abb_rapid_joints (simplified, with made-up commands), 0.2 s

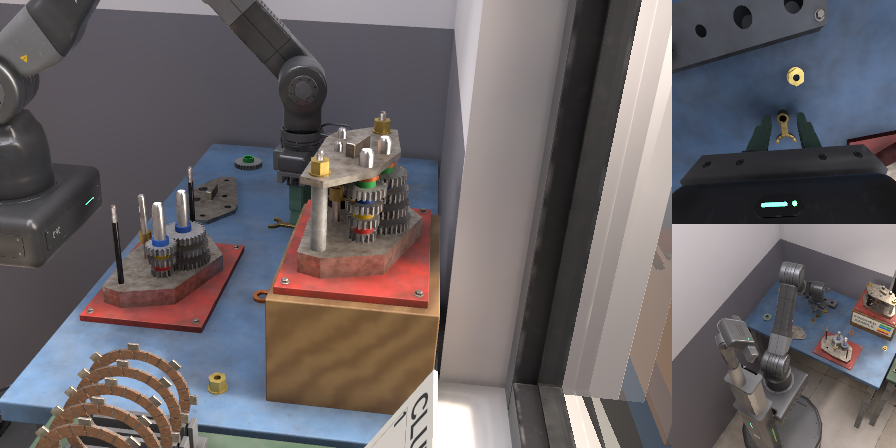R joints -11 49 88 0 43 20, 565 30 31, 0 0 -100, -16 -99 0, 36. Torso joints 472. Base. Camera 748 -1104 566, -10 90 -44, 99 12 3
MoveAbsJ [-10.8,48.9,88.0,-0.1,43.0,20.0], v10, fine, tool0;
g_MoveTo 35.8;
Set_torso [471.6];
Set_base [0.0,0.0,0.0];

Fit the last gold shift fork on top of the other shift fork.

MoveAbsJ [-10.9,49.9,88.0,-0.1,42.0,19.4], v50, fine, tool0;
Set_base [0.1,0.2,0.0];
